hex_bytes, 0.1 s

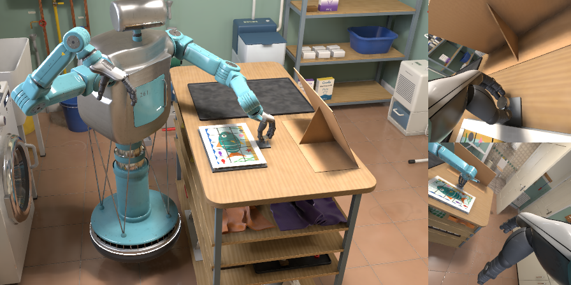R -303 687 1405, 0 100 0, 98 0 -20, 96, tips 15 -12 123, 21 106 124, 4 106 125. L 233 1012 1728, 0 100 0, -69 0 -72, 35, tips 15 -22 125, 24 -71 126, 7 -72 126. Base. Camera 1050, 1 52 86, 100 -2 0

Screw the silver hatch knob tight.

80080080080080080000080080080080080080080080080080D7FE7FE7FE8047D9BA87F77B980680085980080084C800800800800
